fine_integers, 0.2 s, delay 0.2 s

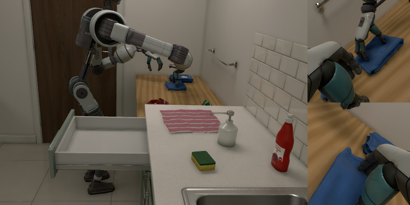R 697 49 833, 1 3 -100, 30 95 3, 102, tips 21 -4 154, 30 118 155, 6 118 155. L 573 238 929, 12 -9 -99, -81 56 -15, 55, tips 22 -20 153, 30 -96 155, 5 -96 155. Base. Camera -419 -2109 1503, 37 87 -33, 93 -38 5
69739,4926,83270,4769,31005,410,10173,2063,-426,15400,2990,11757,15529,558,11817,15452,57306,23776,92852,-14226,27165,-2043,5518,2159,-2003,15311,3021,-9567,15461,542,-9554,15479,0,0,0

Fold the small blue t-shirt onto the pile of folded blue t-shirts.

69257,3986,83279,7272,30502,525,10224,2112,-386,15349,2988,11778,15525,553,11836,15473,57291,23766,92811,-14228,27169,-2034,5512,2173,-1974,15312,3018,-9582,15461,546,-9561,15474,-5,-7,-2
